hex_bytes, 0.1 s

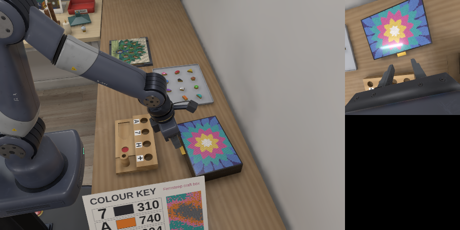R -7 636 540, 23 96 12, 28 6 -96, 48. Base. Camera 758, -2 70 71, 100 2 0

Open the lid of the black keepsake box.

7D87F68A17DE8697F6912800800800
